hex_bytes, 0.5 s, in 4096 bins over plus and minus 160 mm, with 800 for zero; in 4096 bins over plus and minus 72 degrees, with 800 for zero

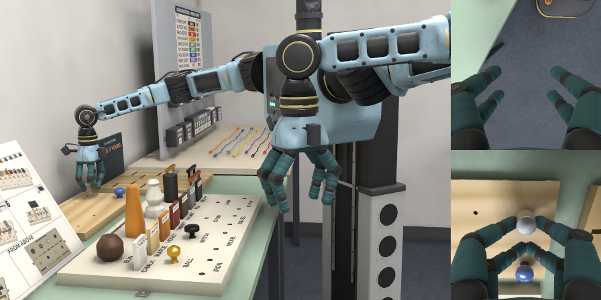R -430 381 1425, -1 100 0, 20 0 98, 17, tips 18 -16 130, 19 17 131, -19 5 126, -19 -5 126. L 110 224 724, 0 100 0, 92 0 39, 60, tips 18 38 131, 19 -38 131, -19 -38 131, -19 38 131. Base. Camera 1238, -1 19 98, 100 4 0

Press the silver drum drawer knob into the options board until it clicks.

623719609800800800FB4800800800800800800800800800800800800800800800800800800763800800800800800800800800800800800800800800800
